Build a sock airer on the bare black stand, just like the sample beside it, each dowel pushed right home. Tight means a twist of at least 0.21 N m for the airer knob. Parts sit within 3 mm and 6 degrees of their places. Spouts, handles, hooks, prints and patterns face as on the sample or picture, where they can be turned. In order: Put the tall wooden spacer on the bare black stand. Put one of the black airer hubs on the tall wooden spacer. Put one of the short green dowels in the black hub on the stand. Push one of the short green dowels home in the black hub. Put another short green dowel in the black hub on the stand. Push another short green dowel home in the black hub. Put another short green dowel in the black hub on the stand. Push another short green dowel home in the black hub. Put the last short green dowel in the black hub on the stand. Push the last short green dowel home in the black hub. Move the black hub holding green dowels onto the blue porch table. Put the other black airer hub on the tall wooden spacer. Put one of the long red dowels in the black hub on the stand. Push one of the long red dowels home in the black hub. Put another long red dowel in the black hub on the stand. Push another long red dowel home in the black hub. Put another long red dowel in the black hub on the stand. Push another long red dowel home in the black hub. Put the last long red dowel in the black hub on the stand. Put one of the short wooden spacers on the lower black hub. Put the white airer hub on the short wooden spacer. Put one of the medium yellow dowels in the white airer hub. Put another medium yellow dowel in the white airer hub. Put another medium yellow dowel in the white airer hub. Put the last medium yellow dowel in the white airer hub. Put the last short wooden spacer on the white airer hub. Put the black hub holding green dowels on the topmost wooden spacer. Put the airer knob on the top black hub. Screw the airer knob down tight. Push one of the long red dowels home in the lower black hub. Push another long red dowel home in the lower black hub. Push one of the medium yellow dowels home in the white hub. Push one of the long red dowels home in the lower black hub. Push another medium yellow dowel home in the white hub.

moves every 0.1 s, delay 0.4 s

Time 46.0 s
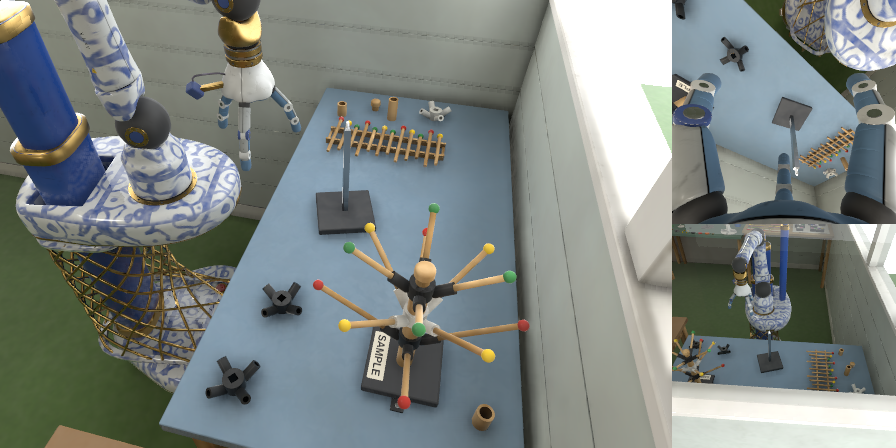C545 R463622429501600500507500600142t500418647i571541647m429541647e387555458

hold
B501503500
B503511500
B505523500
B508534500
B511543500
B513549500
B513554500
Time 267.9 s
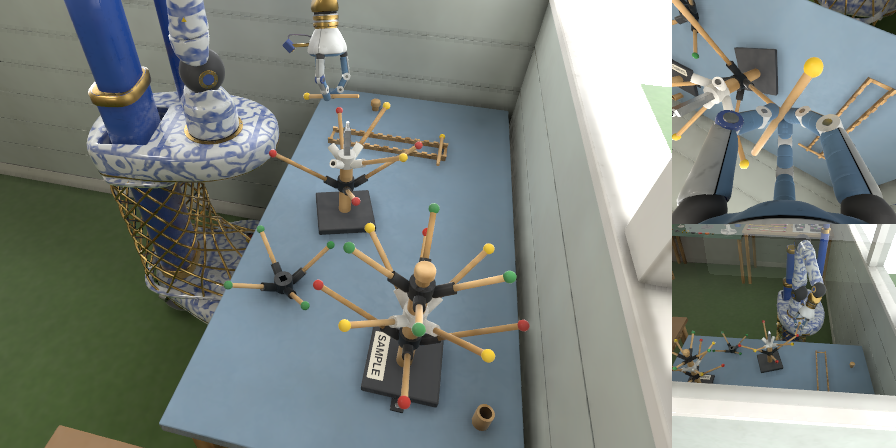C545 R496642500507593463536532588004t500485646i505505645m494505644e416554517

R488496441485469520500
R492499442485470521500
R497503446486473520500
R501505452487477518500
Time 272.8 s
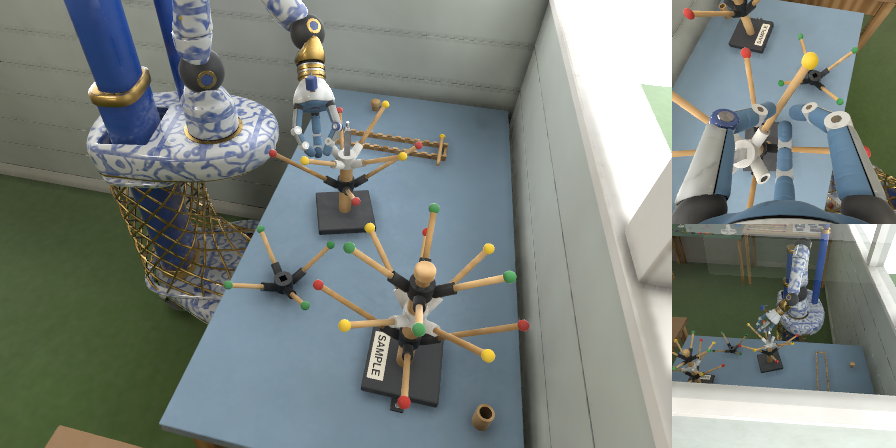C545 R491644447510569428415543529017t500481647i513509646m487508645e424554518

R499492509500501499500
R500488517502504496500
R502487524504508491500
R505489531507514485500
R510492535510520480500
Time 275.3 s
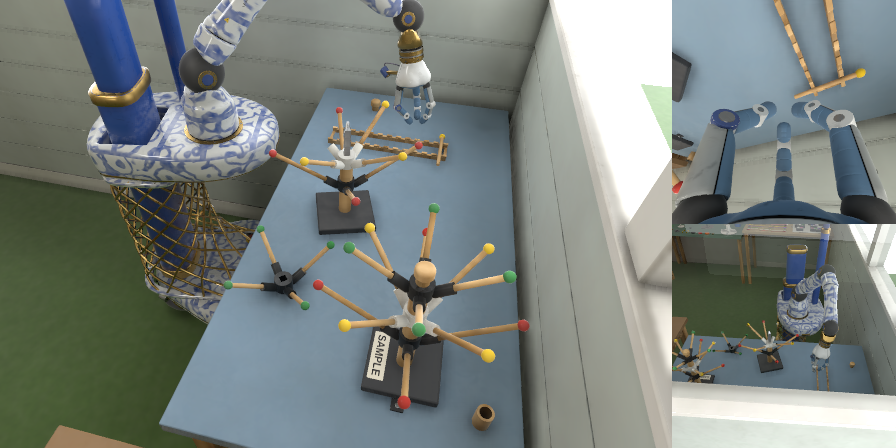C545 R556668517518597481596487525021t500481647i516510646m484509647e471578542

R512522502504506498500
R507514500502503499500
R503507499
R501502499500500499500
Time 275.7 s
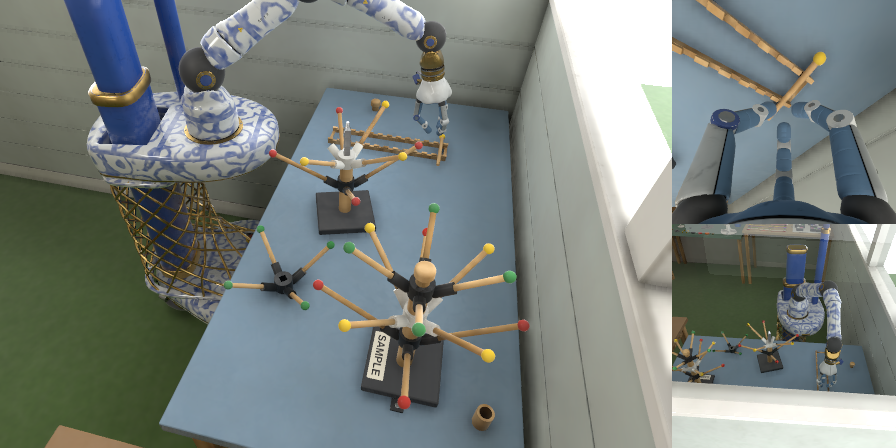C545 R572682525520598492596479484021t500481647i516510646m484509647e484593542

hold
hold
R500500500
hold
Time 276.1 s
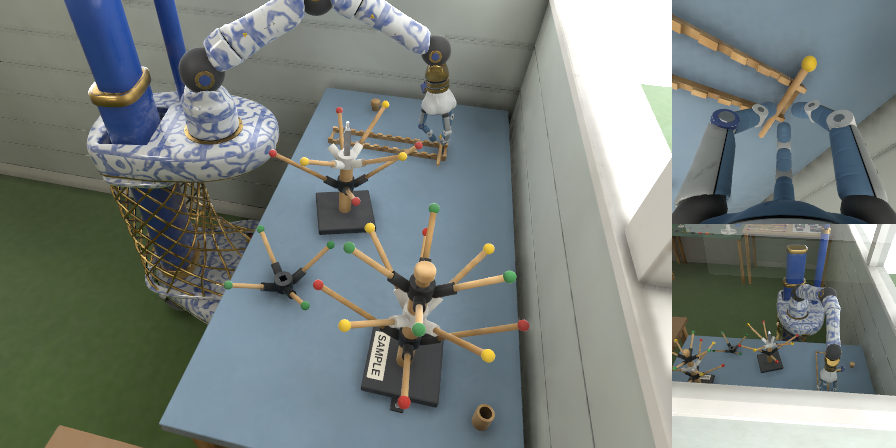C545 R576688526520598495595479477021t500481647i516510646m484509647e488599541

hold
R502504499
R505510498501501500500
R506513498
R504513498
R503512499
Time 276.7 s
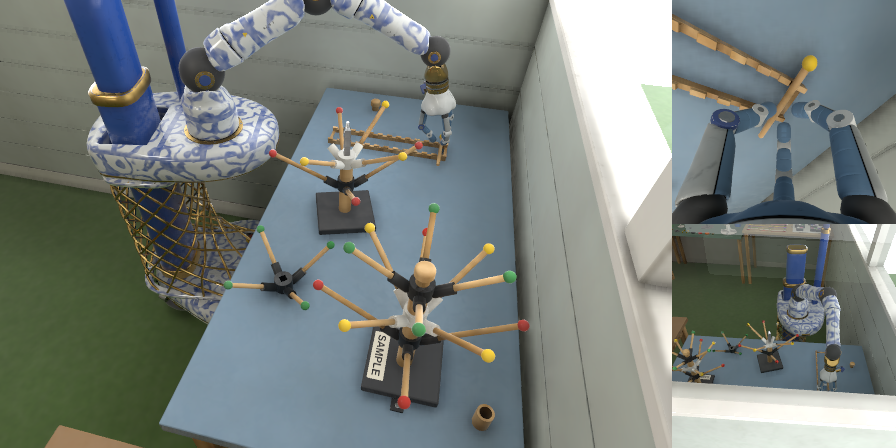C545 R575689526521598495595478477021t500481647i516510646m484509647e487598541

R502510500
R501505500
hold
hold
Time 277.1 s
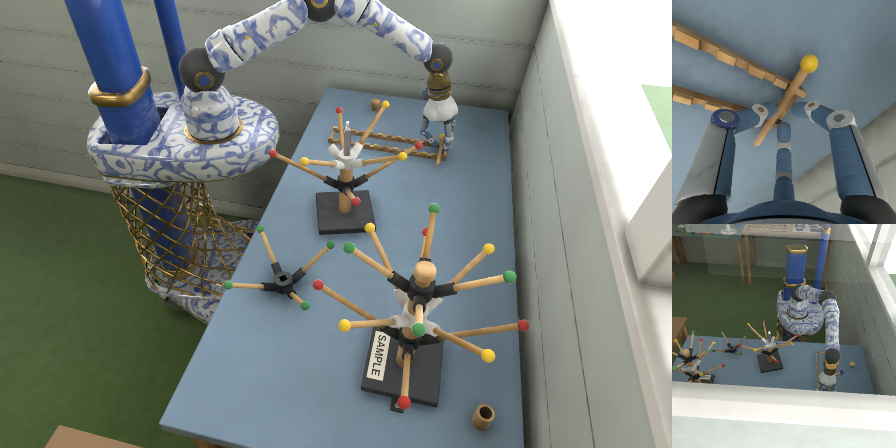C545 R577694525521598495595479476021t500481647i516510646m484509647e490602540

Rt500503500i499499501m503498500
R500500500t500505500i497498501m505497500
Rt500505500i496497500m505497500
Rt500501500i495497500
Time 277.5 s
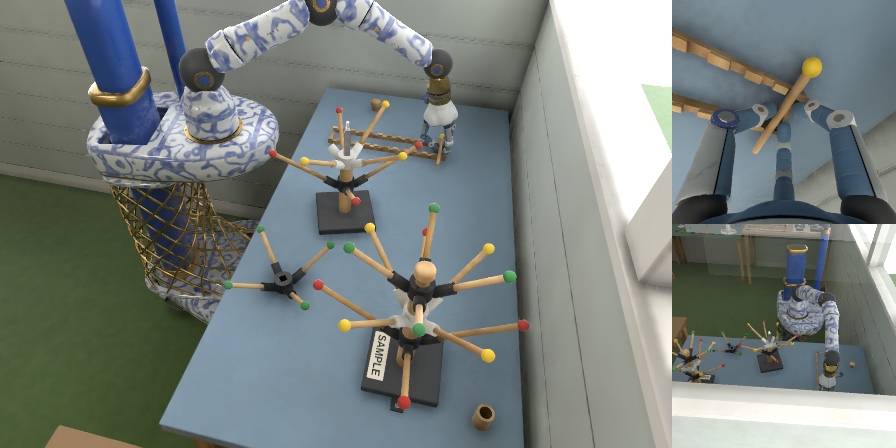C545 R578696525521598495595479476021t500481647i516510646m484509647e491604540

Ri495497499m500499499
Rt500500499i495496499
Ri495496499
Rt500503499i499498499m502499499
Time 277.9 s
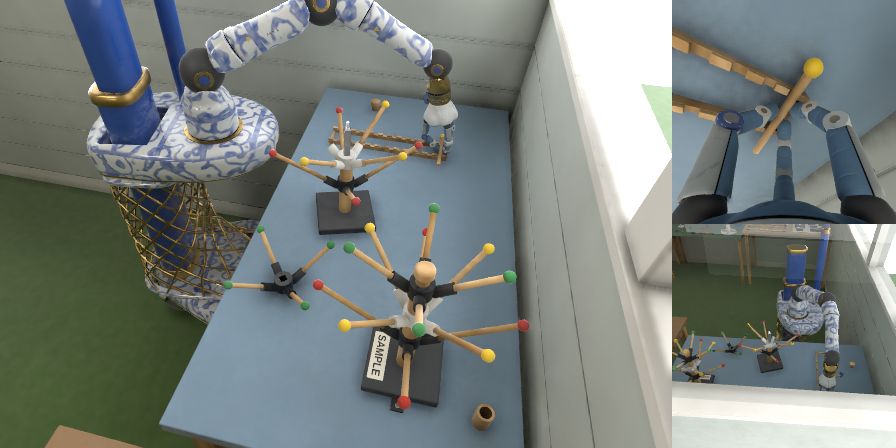C545 R578696525521598495595479476014t500484647i513508647m488508648e491604540

Rt500510496i492495495m510494495
Rt500516493i485491490m517490490
Rt500519490i481487486m519488487
Ri485487488m514489490
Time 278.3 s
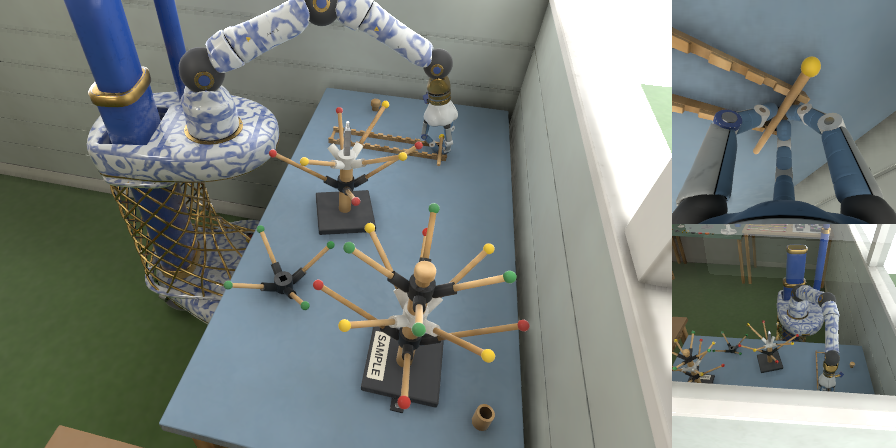C545 R578696525521598495595479476012t500483647i509506647m488507647e491604540

Rt500519490i485487488m514488490
Rt500518490i486487488m516489488
Ri486487489
R500499500
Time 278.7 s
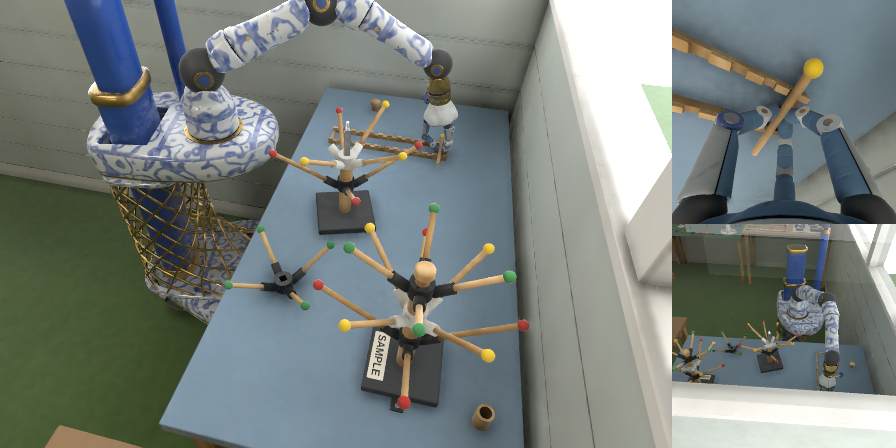C545 R578696525521598495595479476004t500485647i505506645m494506644e491604540

R500494500
R499487499i487486489m516488488
R496477498500499501500e494489502
R492468497500497503500i483488487m516489488
R481463494500493506500
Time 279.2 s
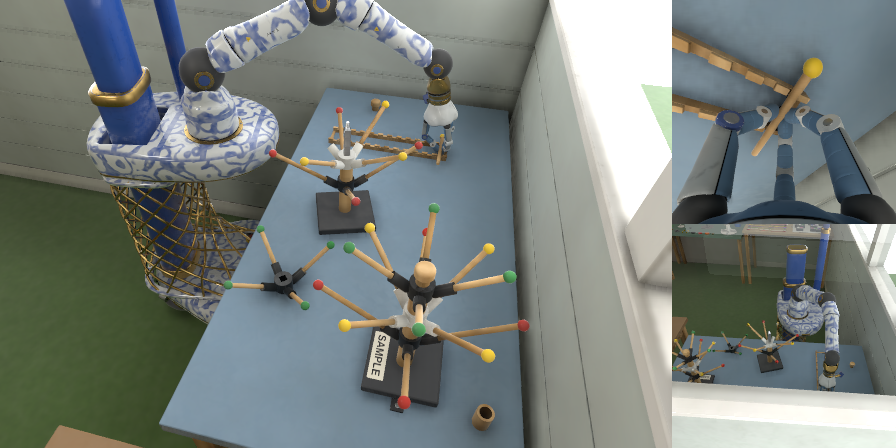C545 R578696525521598495595479476004t500485647i505505645m494505644e491604540

R469462489499488509500
R459462486499484513500
R454462484499482515500
R451463483501481516500
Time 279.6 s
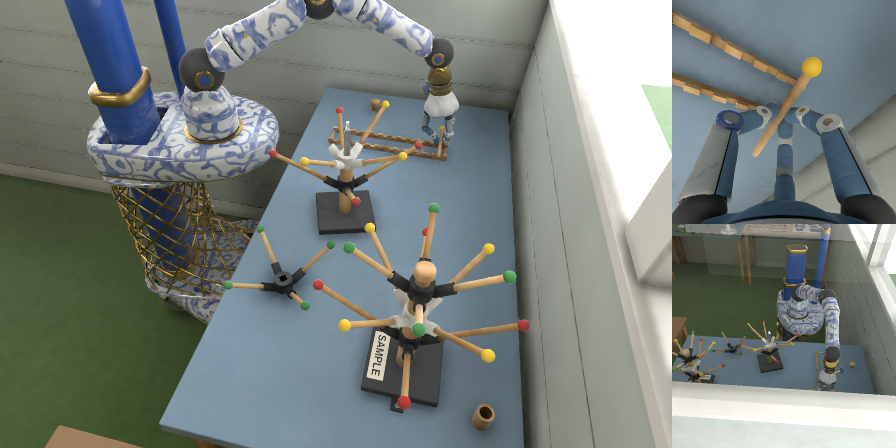C545 R576687525520598496595480478004t500485647i505505645m494505644e488600540

R449464483502480516500
R449467482503480516500
R448468481504480517500
R447469479505480517500e483484490
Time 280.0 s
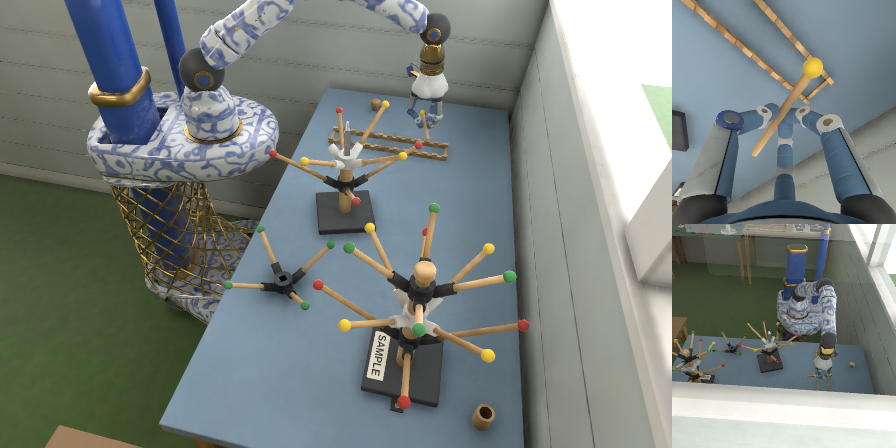C545 R560671519505600497600495500004t500485647i505505645m494505644e480586536

R448471479506481517500e484486490
R447473477508481517500e485487487
R447475473509481517500
R449480471510481517500
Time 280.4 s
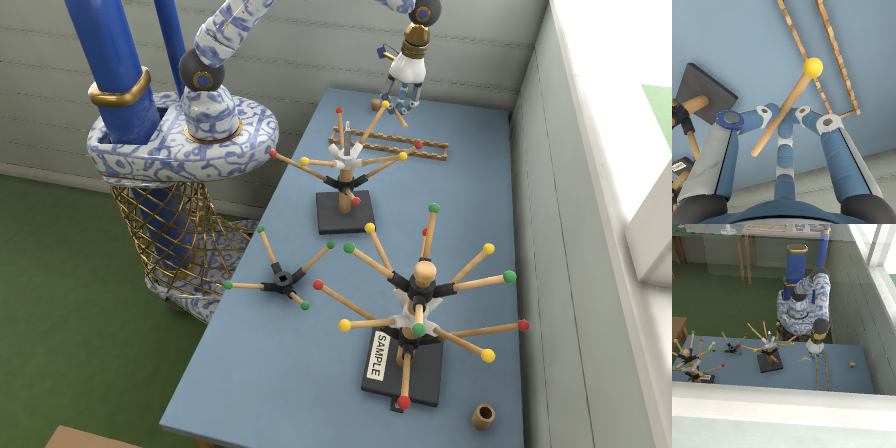C545 R537656511484599499594516529004t500485647i505505645m494505644e471575530

R449484469510482517500
R452491467511484516500
R456496468510486514500
R465500472509488512500
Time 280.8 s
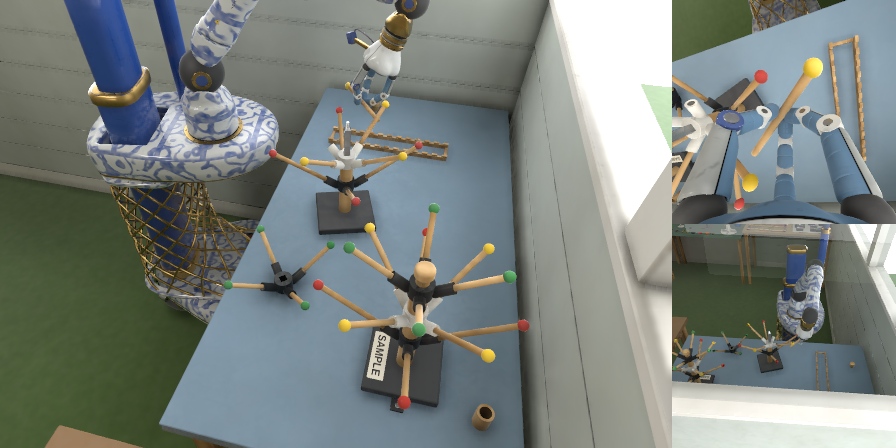C545 R514644501462593502577530557004t500485647i505505645m494505644e463569525

R474503476507491509500
R485504482504494506500
R493504488502496504500
R497503495
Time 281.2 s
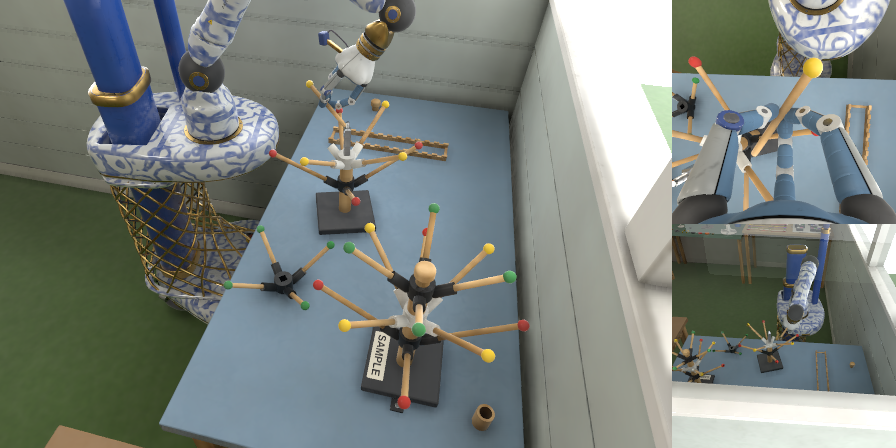C545 R494640488443582504554534577004t500485647i505505645m494505644e459566519

hold
R500500500
hold
hold
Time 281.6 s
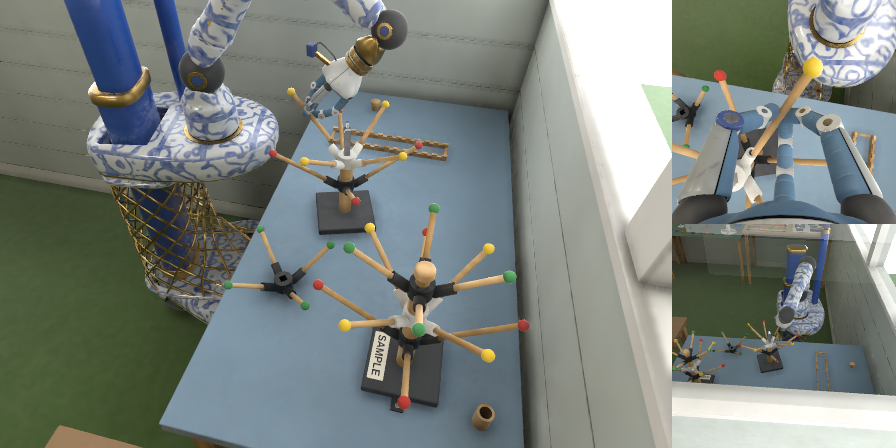C545 R486641480435576504542532585004t500485647i505505645m494505644e460567516

hold
R501502498501500501500
R502505496502500502500
R503506496502500502500
R503505496
R504504496
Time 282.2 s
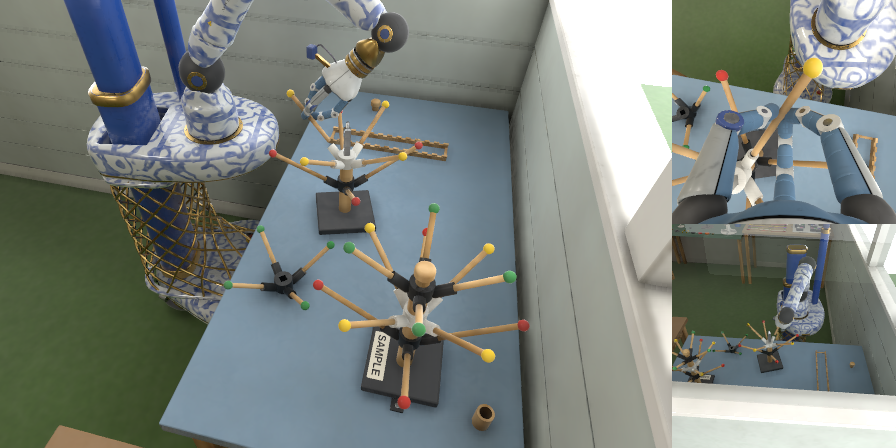C545 R486641479435576503542532585004t500485647i505505645m494505644e460567516

R504504497
hold
R501500499
hold
